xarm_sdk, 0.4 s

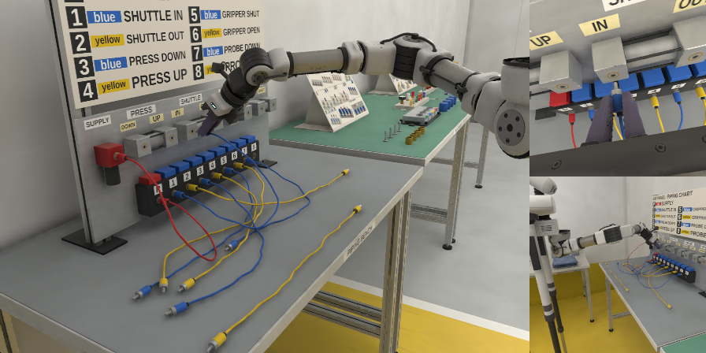R 948 14 224, 70 -1 -71, -1 -100 0, 14. Base. Camera 231 880 488, 50 -80 -33, -85 -53 -3
arm.set_servo_cartesian([948.3, 14.5, 223.7, -179.9, -44.7, -0.6])
arm.set_gripper_position(105)
base.move(0.0, 0.0, 0.0)

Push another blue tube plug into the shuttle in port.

arm.set_servo_cartesian([951.8, 14.9, 223.7, -179.9, -44.7, -0.7])
arm.set_gripper_position(0)
